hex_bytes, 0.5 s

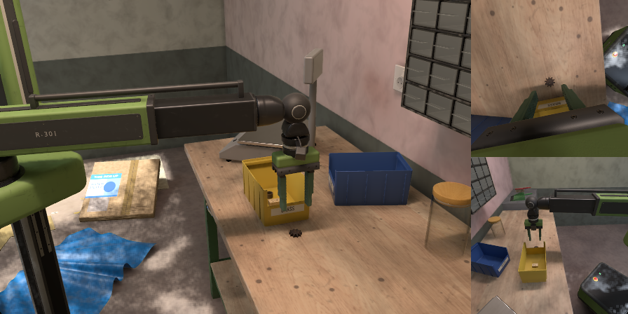R 134 569 1020, 2 100 0, -97 2 -26, 58. Camera 1423, -2 39 92, 100 4 0

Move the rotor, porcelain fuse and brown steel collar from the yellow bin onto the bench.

4E880A7FD800800800725
